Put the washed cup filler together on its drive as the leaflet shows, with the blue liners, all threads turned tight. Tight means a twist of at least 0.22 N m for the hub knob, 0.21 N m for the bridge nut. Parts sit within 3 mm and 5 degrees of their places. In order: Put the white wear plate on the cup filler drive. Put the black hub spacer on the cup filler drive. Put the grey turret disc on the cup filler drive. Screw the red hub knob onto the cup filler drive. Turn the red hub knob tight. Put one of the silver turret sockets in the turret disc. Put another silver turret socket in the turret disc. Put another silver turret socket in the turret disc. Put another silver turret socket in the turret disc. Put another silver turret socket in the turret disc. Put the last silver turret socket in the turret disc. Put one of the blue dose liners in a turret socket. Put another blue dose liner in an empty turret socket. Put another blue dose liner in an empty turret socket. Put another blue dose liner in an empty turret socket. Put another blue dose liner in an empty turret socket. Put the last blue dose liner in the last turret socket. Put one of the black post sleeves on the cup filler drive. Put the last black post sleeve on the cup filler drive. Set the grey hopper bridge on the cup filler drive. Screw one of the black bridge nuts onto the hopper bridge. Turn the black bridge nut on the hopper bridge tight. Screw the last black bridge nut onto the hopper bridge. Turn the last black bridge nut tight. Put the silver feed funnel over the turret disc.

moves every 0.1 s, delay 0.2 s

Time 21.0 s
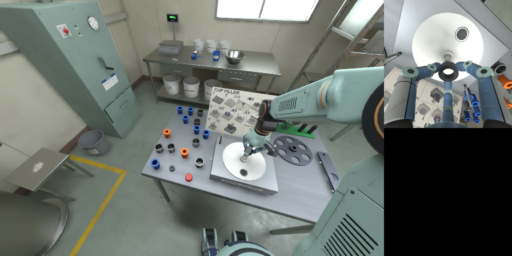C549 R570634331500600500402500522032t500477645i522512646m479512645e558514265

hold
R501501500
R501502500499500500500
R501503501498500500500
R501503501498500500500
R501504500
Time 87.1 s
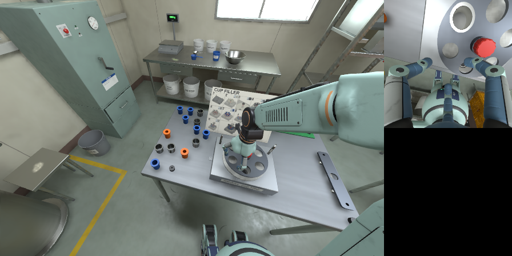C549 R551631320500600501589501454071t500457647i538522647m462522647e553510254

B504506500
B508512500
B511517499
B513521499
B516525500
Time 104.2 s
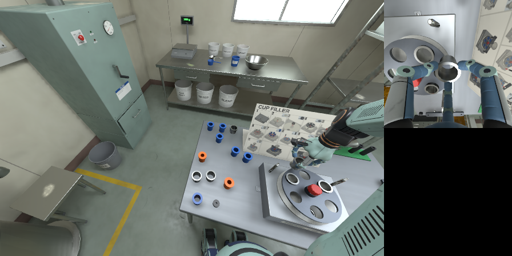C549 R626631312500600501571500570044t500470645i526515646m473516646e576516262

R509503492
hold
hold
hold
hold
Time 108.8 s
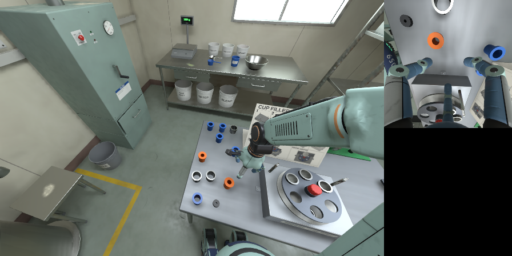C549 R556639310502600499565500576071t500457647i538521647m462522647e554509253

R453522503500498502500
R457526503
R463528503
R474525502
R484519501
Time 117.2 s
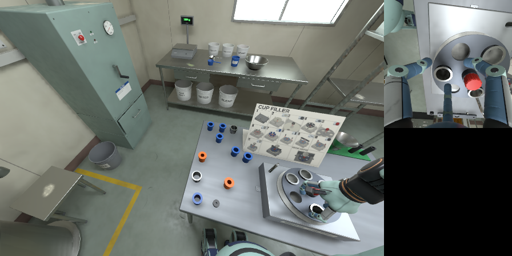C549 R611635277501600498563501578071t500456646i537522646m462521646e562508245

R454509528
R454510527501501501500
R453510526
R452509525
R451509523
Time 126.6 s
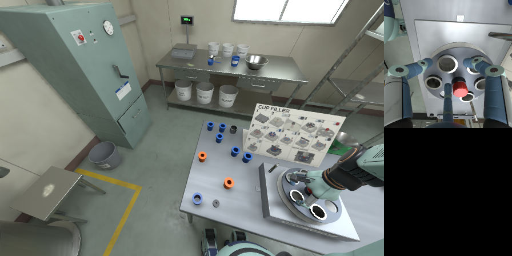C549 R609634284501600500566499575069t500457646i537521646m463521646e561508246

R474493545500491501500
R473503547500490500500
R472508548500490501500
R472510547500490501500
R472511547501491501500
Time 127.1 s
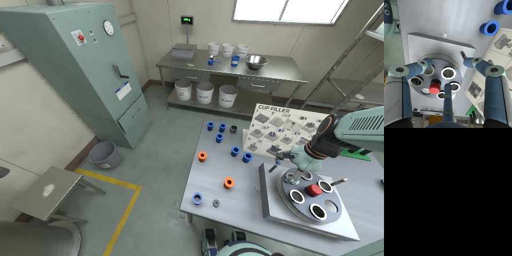C549 R597626304502600500552500586070t500457647i537522646m463521646e559508247

R472510547501491501500
R472510547501490501500
R472510548501490501500
R473511547501491501500
R473511547501491501500
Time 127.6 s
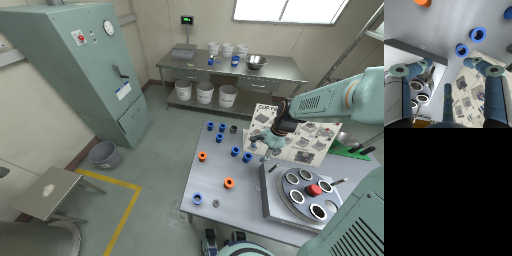C549 R582630330501600499535500594070t500457647i537522646m463521646e561514264

R474511548501490501500
R477512550501490500500
R482513551500490500500
R489515552500490501500
R497517552501491501500
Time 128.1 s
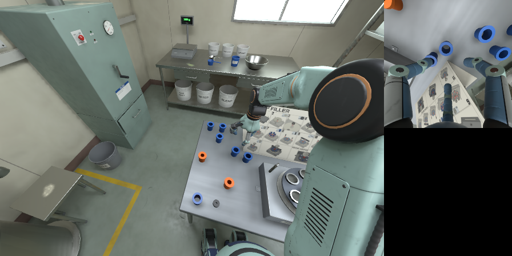C549 R568636356501600499518501598070t500457647i537522646m463521646e559525283

R507519552501494501500
R514521550501497500500
R517526545
R516529537
R512527524
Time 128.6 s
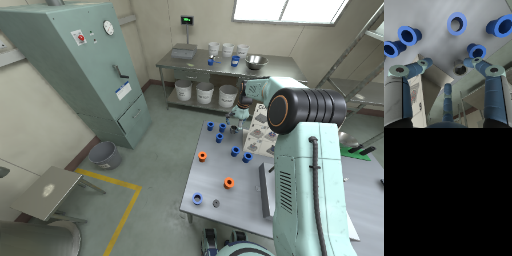C549 R568644383500600498505502600070t500457647i537522646m463521646e560548303

R507523513
R502513505
R501505501
hold
hold
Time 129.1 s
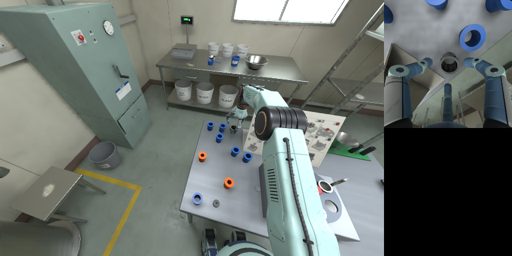C549 R573656394500600499505501600070t500457647i537522646m463521646e563567312

R500506502
R501511503
R501514502
R501515501
R501513501
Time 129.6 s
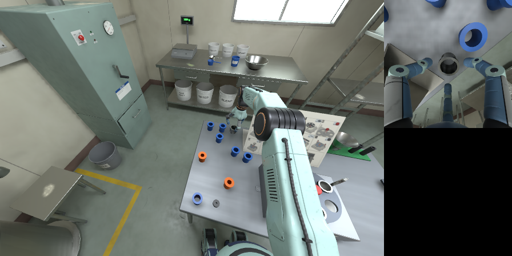C549 R574659395500600499505501600070t500457647i537522646m463521646e563568313

R500509501
R500505500
hold
hold
Rt500506500i495497500m505497500
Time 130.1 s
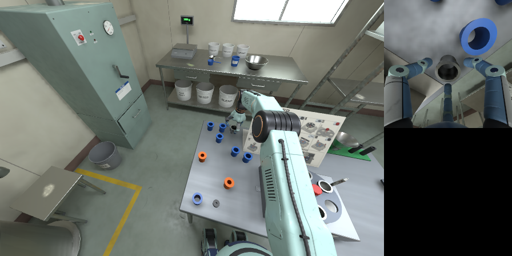C549 R574665395500600499505501600070t500457647i537522646m463521646e563572314

Rt500512500i490494500m510494500
Rt500512500i490494500m510494500
Rt500511500i490494500m510494500
Rt500503499i496498499m504498499
Rt500511495i485491494m514492494
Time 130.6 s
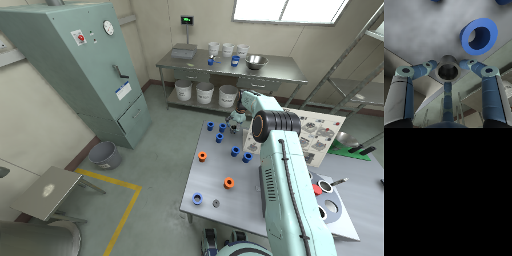C549 R574665395500600499505501600049t500468647i529517647m471516647e563572314

Rt500521490i474485486m525486486
Rt500525489i470483483m530483484
R500498500t500523490m529483484
R500492500
R499485498
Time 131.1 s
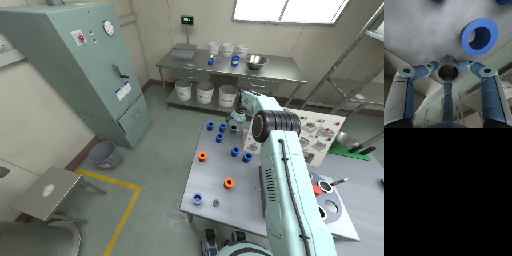C549 R574665395500600499505501600045t500471646i527515646m474515646e563572314

R495478488
R491472478
R487469468
R484468461
R486468457499499500500
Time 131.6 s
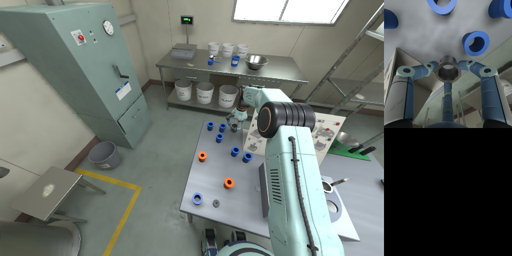C549 R571654389500600500505500600045t500470646i527515646m473515646e562561310

R491469456499498500500
R499470454499497501500
R507473454499497501500
R517476455499497500500
R525479456499497500500
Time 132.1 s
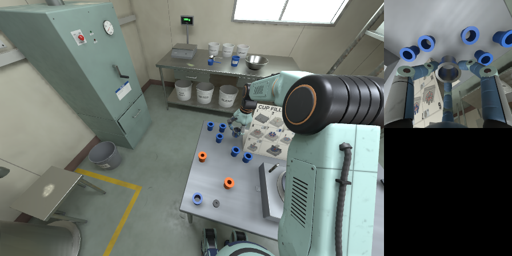C549 R567638366500600500502500600045t500470646i527515646m473515646e559533292

R531481459499497500500
R534483461499497500500
R535484461499497500500
R536484461499497500500
R536484462499497499500
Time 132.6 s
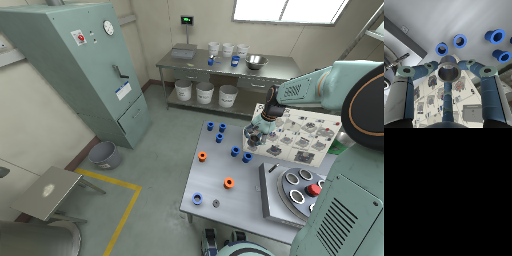C549 R581627343500600501496499600045t500470646i527515646m473515646e562519273

R536485462499497499500
R535485462499497500500
R535485462499497500500
R536484461499497499500
R537484461499497499500
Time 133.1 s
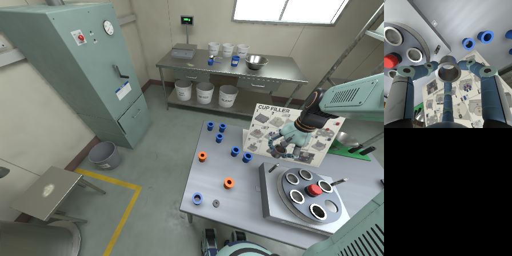C549 R600619322499600501491499600045t500470646i527515646m473515646e563511258

R536484462499497500500
R536484462499497500500
R536485461499497499500
R537487461499497499500
R536495461
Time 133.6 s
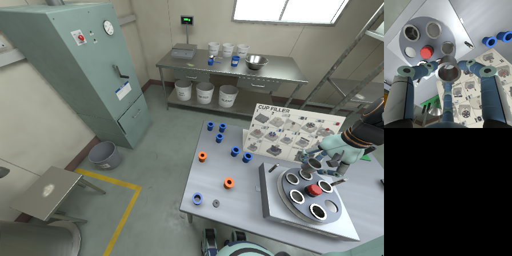C549 R621610299500600501484499599045t500470646i527515646m473515646e562508247

R536505462499498499500
R532520465499497499500
R525533471499496500500
R517541478499497500500
R512543485499497499500
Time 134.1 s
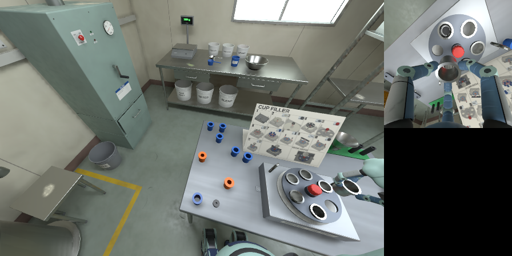C549 R636614281500600501480499598045t500470646i527515646m473515646e567508246

R507536490
R504524494
R502512497
hold
R500500500500499500500
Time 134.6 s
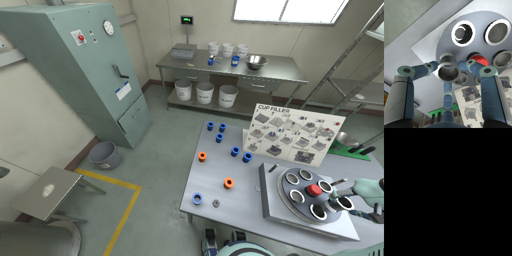C549 R641633274500600500477500597045t500470646i527515646m473515646e579513251

hold
R500500500500500500500
hold
R500502500
R500504499
R500505499
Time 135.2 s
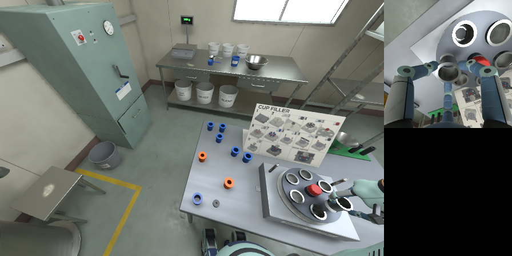C549 R641633275500600500476500597045t500470646i527515646m473515646e579513251

R500506500501500499500
R500507500i470485484
R500507500500500500500
R500509500
R500512500
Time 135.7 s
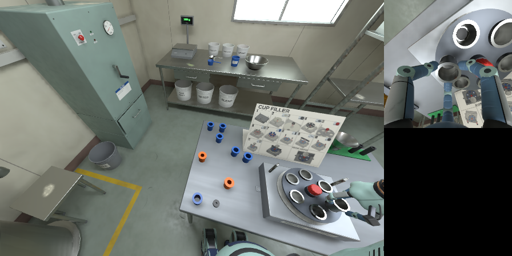C549 R641636274501600500476500597045t500470646i526515646m473515646e580513252

R500513500
R500512500
R499510500
R500507500
R500503500
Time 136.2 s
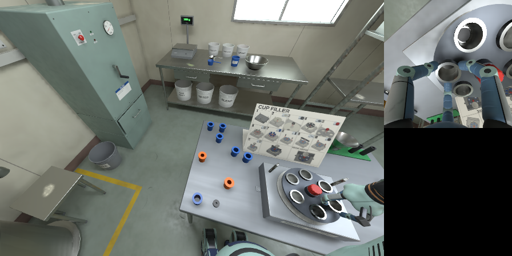C549 R641643274500600500476500597045t500470646i526516646m473515646e584515254

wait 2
Rt500512496i485491494m516491494
R500500500t500499500i499500500m501500500
R500499500t500498500i502501500m498501500
R500498500t500496500i503502500m497502500
R500495500t500492500i507504500m493504500
R499490501t500492500i508504500m493505500
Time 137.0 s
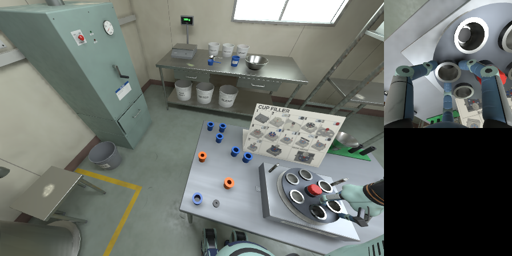C549 R641644274501600500476500597050t500468646i528517646m471516646e585516254

R497480503i506503501
R494472506t500497501
R485471516m499500501
R475474526
R468482533500499500500
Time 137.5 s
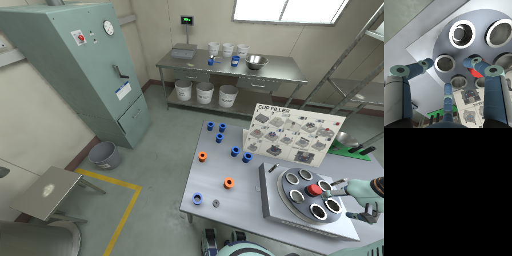C548 R638633278501600500476500597067t500459647i536521647m464521646e577512251

R466490536500498500500
R465495538500496501500
R464496538500495501500
R464498538501495501500
R464498539501494501500
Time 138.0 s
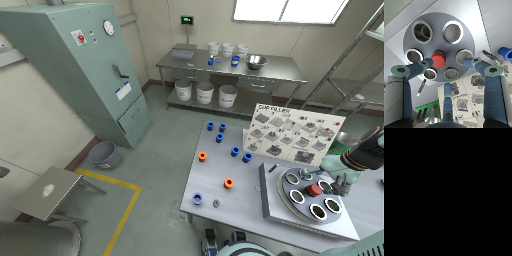C549 R621627295501600499472501596067t500458647i536521647m464520647e568510251

R465498539500494501500
R465498538500494501500
R464501538501494501500
R465504538501494501500
R466512537501494501500
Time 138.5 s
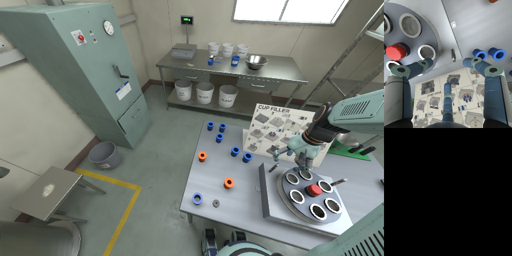C549 R602625316501600499462501592067t500458647i536521647m464520647e564511256

R469521534501494501500
R473532530500494501500
R479539524500494501500
R485544517501494501500
R490543512501495501500
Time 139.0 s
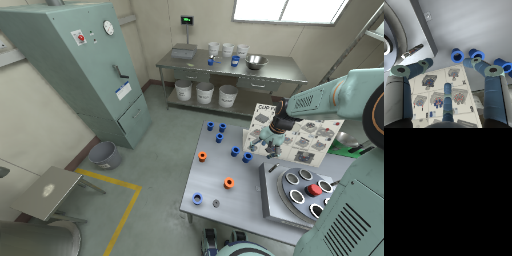C549 R584638335501600499451502587067t500458647i536521647m464520647e564519272

R493535507501496500500
R496524505501497500500
R498512502
hold
hold
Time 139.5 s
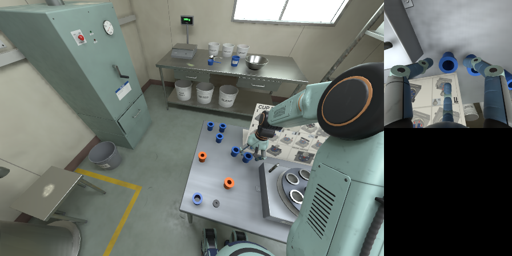C549 R581654339500600499445501584067t500458647i536521647m464520647e565526282

hold
R501508501
R501515501
R501517501
R500514500
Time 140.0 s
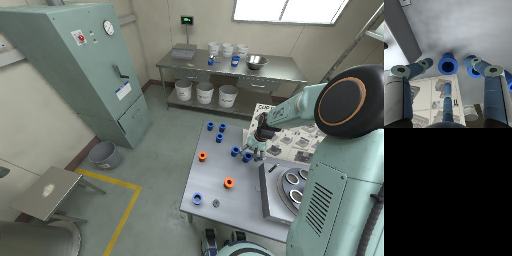C549 R581657339500600500445500584067t500458647i536521647m464520647e565528285

R500508500
hold
hold
hold
Rt500512500i490494500m511494500
Rt500513500
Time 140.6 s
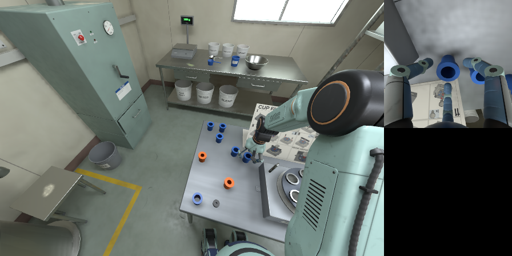C549 R581661339500600500445500584067t500458647i536521647m464520647e566530287

Rt500513500i489494500m511494500
Ri495497500
Rt500502499i499500499m502499499
Rt500511496i487493495m514492494
Rt500520491i476486488m525486487
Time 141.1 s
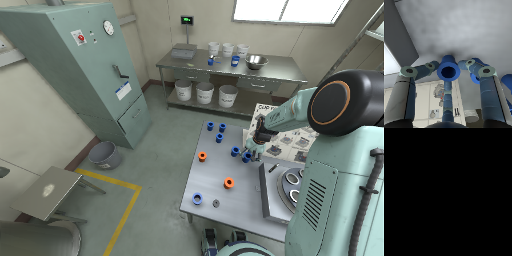C549 R581661339500600500445500584044t500471648i527515647m474515648e566530287

Rt500526487i468481481m533481480
R500497500
R500491500
R504483499
R510476499
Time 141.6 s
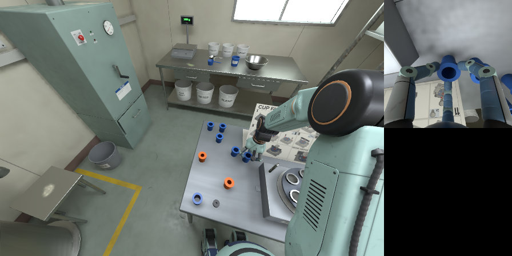C549 R581660339500600500445500584040t500474646i525515646m475514646e566530287

R520471498
R531470497
R538473494
R541475492
R540477487
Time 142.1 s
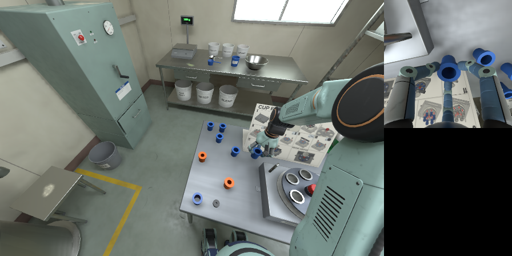C549 R594645338500600500445500584040t500474646i525515646m475514646e569523278

R539476481
R536478474
R533479469500499499500
R529481466
R529483464
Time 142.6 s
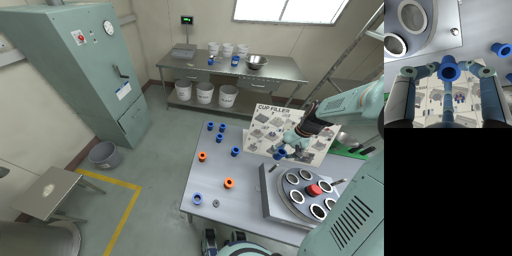C549 R614633326500600500445500583040t500474646i525515646m475514646e573518268

R529487464499500500500
R529492467
R526498474
R520503483
R512504491
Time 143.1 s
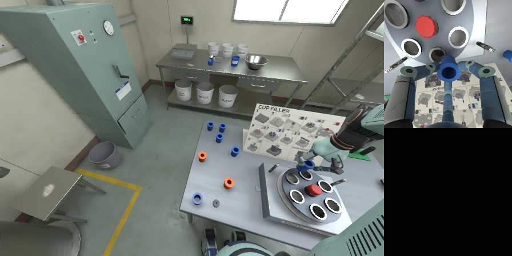C549 R628627309500600501444499583040t500474646i525515646m475514646e574515260

R505502496
hold
hold
hold
hold
R500502501
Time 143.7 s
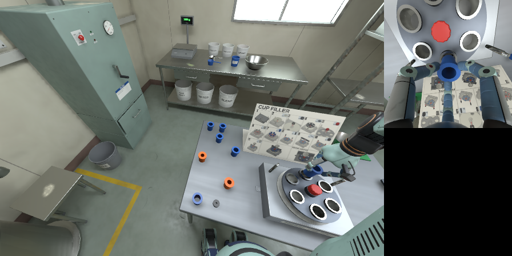C549 R633628306500600500445500583040t500474646i525515646m475514646e577515260

R501505501501499500500
R501506500
R500507500
R500509500
R500510500
R500513500
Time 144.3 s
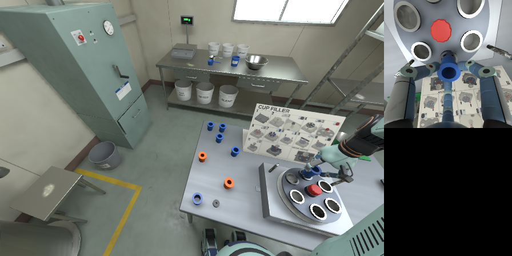C549 R633631306500600501444499583040t500474646i525515646m475514646e578516261

R500515500
R500516500
R499515500
R500512501
R500509501
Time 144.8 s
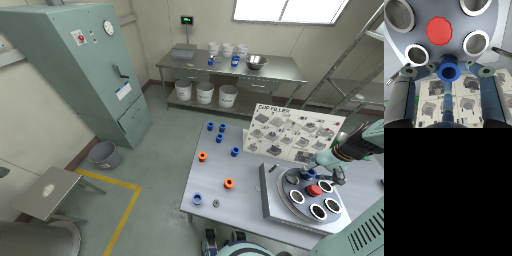C549 R633638306500600501444500583040t500474646i525515646m475514646e581518263

R500505500
hold
hold
R500499500t500518492i476485487m525486487
Rt500506498i491495497m509495497
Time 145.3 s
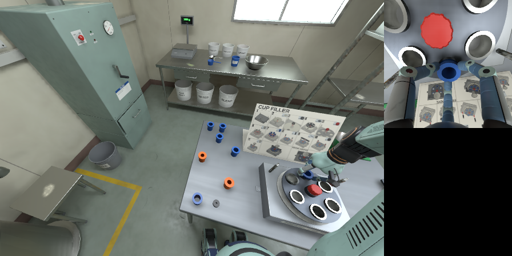C549 R633642306500600501444500583040t500474646i525515646m475514646e582519265

R500498500t500499500i501500500m499500500
R500497500t500497500i502502500m497502500
R500494500t500496500i504502500m496502500
R499491501t500487500i511506500m490506500
R495485506i509505500
R489482512i506503500m494503500
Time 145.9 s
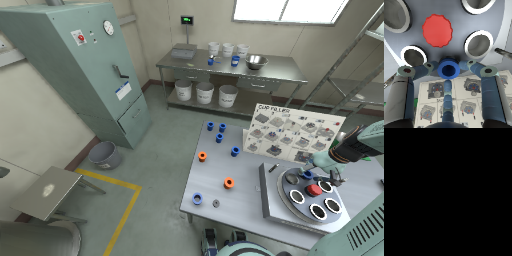C549 R633640306500600501444500583049t500469646i529517646m471516647e582519264

R479487523500501500500m498501500
R471498532
R467505538
R467509538
R465512535
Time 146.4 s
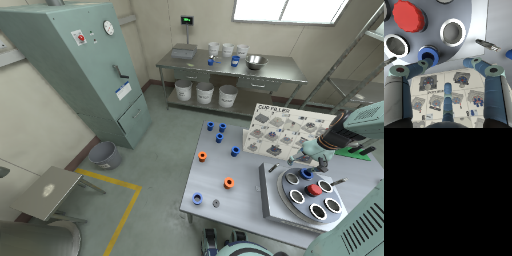C549 R623635318501600501445500583067t500458646i536521646m464520647e576517265

R463513533500501501500
R460514529
R458514526
R456514520
R454514517
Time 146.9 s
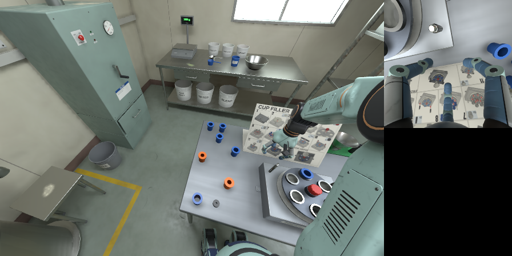C549 R600642337500600499445501584067t500458646i536521646m464520647e570523277

R453514514500501500500
R453515512
R456515512
R461515513
R471512512
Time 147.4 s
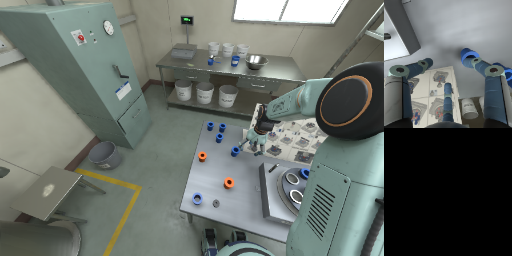C549 R577649344501600499446501584067t500458646i536521646m464520647e564525282

R480509509
R491505505
hold
R500500500
hold
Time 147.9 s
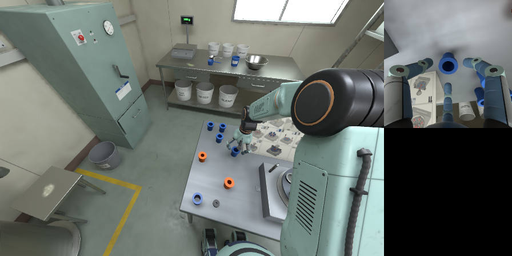C549 R566654349501600499446501584067t500458646i536521646m464520647e558529287

R500501500
R501508501
R501515502
R501516502
R500513501
R500508500
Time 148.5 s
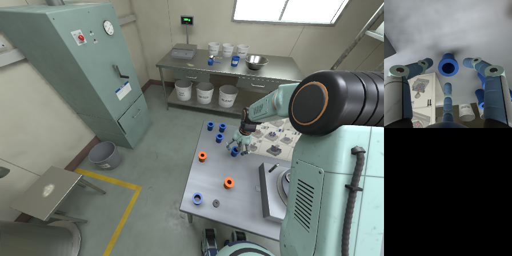C549 R566658349500600499446501584067t500458646i536521646m464520647e559531290

hold
hold
hold
Rt500511500i490494500m511494500
hold
Rt500511500i490494500m511494500
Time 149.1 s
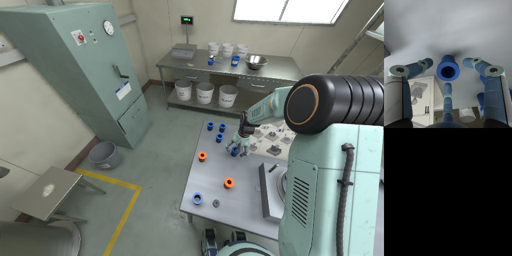C549 R566661349500600500446500584067t500458646i536521646m464520647e559533291

Rt500502500i499499500m502499499
Rt500507498i491495497m509495496
Rt500516494i480488491m521488490
Rt500525489i470483483m530483483
Ri470483483m530483483
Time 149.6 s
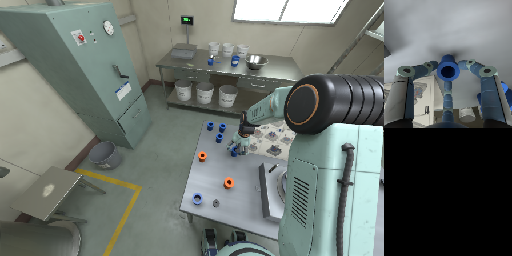C549 R566661349500600500446500584044t500470646i527515646m475515646e559533291

R500496500m529483483
R500490500500501500500
R504481498500502500500
R510472496500503500500
R519465492500504500500
